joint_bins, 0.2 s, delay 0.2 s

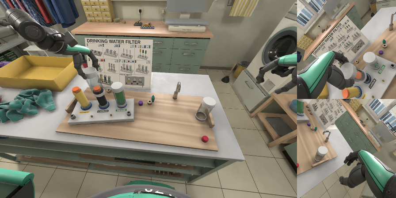R joints 85 89 -72 107 102 -63 -14, 458 -376 1131, 2 1 -100, 86 50 2, 44, tips 15 17 124, 24 76 125, 7 76 126, -10 40 66, -21 39 60. L joints 101 82 -90 115 80 -63 24, 479 311 1118, 0 1 -100, -98 21 0, 50, tips 16 -13 124, 24 -77 125, 6 -78 125, -10 -43 56, -22 -41 51. Torso joints 337. Base. Head 7 45. Camera 99 10 1394, 67 9 -74, 12 -99 -1

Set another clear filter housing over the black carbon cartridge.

128 128 128 128 128 128 128 119 128 128 128 128 128 128 128 128 128 128 128 128 128 128 128 125 124 119 133 103 123 170 95 128 128 128 128 128 128 128 128 128 128 128 128 128 128 128 129 128 128 128 128 128
